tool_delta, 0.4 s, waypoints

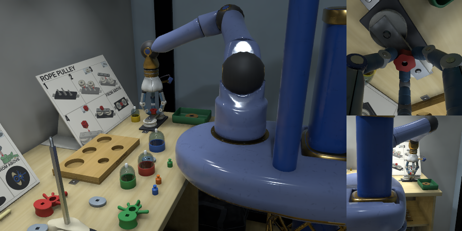R -97 433 1178, 0 100 0, 8 0 -100, 25, tips 0 -20 147, 19 10 146, -17 11 146. Base. Camera 494, -1 36 93, 100 3 0

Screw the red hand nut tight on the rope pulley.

R499500499500500606485t500512495i486493494m513490493 B500500500
